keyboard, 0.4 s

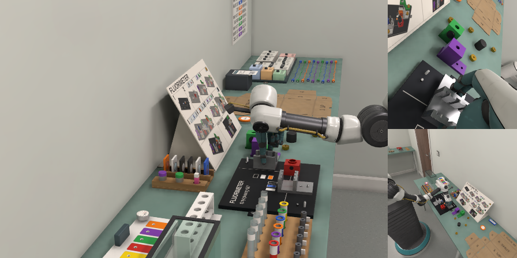R 201 627 1483, 2 99 -11, 29 9 95, 47, tips 15 15 125, 24 76 126, 7 76 125, -10 43 56, -22 42 51. Base. Camera 670, -1 34 94, 100 3 0

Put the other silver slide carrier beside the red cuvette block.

> d1 f2 s2 x15
